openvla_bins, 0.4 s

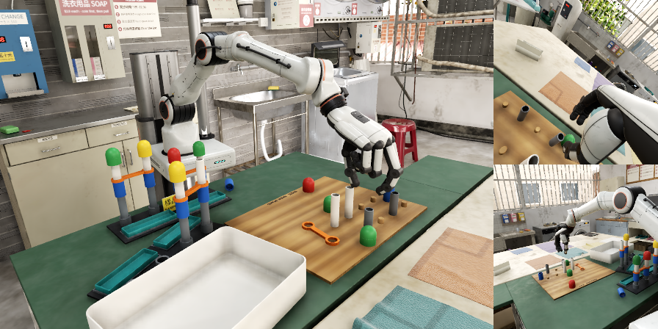R 297 44 861, 9 95 31, 72 15 -68, 48, tips 21 31 176, 33 101 178, 9 101 178, -14 57 94, -30 55 85. Base. Camera 1317, -6 -94 -34

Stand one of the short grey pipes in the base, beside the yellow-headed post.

134 156 139 128 128 128 90 128 128 128 128 128 128 128 128 128 128 128 128 128 128 128 128 128 128
